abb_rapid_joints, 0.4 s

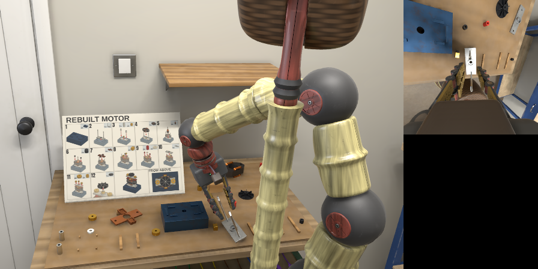R joints -17 -13 27 109 -23 67 31, 418 14 110, -4 -39 -92, -5 -92 39, 33. Torso joints 27. Base. Camera -439 520 766, 83 -40 -39, -42 -91 5
MoveAbsJ [-16.9,-12.5,27.0,109.3,-23.1,67.0,31.5], vmax, fine, tool0;
g_MoveTo 33.4;
Set_torso [27.1];
Set_base [0.0,0.0,0.0];

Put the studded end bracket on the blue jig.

MoveAbsJ [-13.6,-11.5,31.3,112.3,-25.8,58.2,32.8], vmax, fine, tool0;
Set_base [-0.1,-0.1,0.0];
